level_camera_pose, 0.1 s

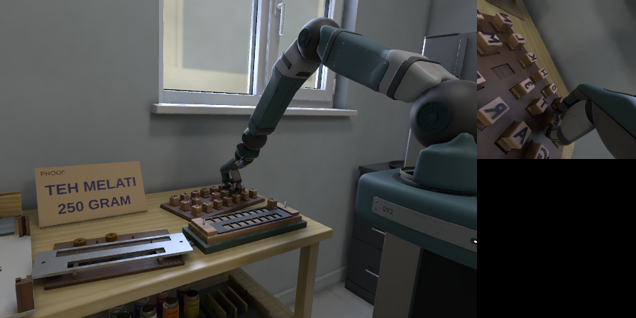R -2 331 1068, 17 97 18, -74 0 67, 10, tips 16 29 124, 15 63 126, 6 43 75. Base. Camera 365, 1 20 98, 100 -5 0
R499583517517597518426500567010t500500500i500500500m500500500 B500500500

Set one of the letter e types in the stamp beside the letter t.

R499583517517597518426500567006t500504499i501496499m500500498
